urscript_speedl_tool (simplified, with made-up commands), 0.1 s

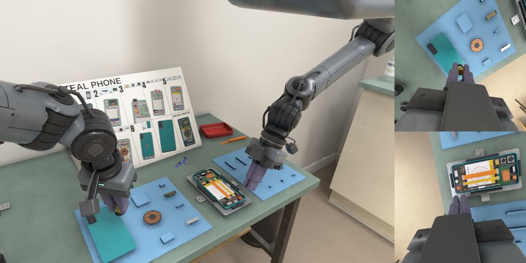R 165 472 584, -35 90 -25, -57 0 82, 6. L -154 420 437, 5 97 25, 98 0 -18, 14. Base. Camera 521, 2 47 88, 100 -4 0

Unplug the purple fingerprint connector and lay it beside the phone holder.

right: speedl(in_tool([-0.074, -0.012, 0.069, 0.00, 0.00, 0.00]), a=5)
right: rq_move(242)
left: speedl(in_tool([0.000, 0.000, 0.000, 0.00, 0.00, 0.00]), a=5)
left: rq_move(255)
set_base([0.000, 0.000, 0.00])
